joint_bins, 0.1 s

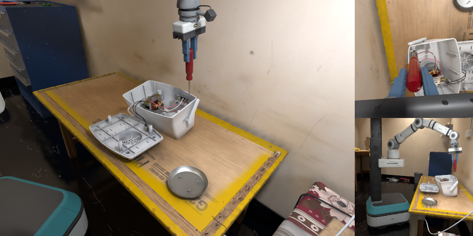R joints 56 53 63 4 58 -119, 470 -591 328, 12 -7 -99, -86 49 -14, 25. Torso joints 368. Base. Camera -262 -711 528, 83 18 -52, 23 -97 4

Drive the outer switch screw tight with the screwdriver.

128 127 130 130 127 171 1 128 128 128 128
